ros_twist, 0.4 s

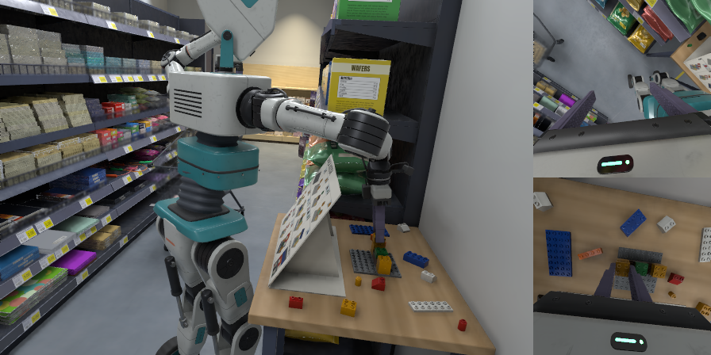R 315 -459 70, 9 -11 -99, -74 -67 0, 31. L 270 280 409, 0 0 -100, 0 -100 0, 128. Base. Camera -581 -958 520, 63 72 -29, 76 -65 5

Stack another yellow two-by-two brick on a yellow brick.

right_twist: {linear: {x: -0.005, y: 0.002, z: -0.001}, angular: {x: 0.00, y: 0.00, z: 0.00}}
right_gripper: {position: 0.000}
left_twist: {linear: {x: 0.000, y: 0.000, z: 0.000}, angular: {x: 0.00, y: 0.00, z: 0.00}}
left_gripper: {position: 0.128}
cmd_vel: {linear: {x: 0.000, y: 0.000}, angular: {z: 0.000}}
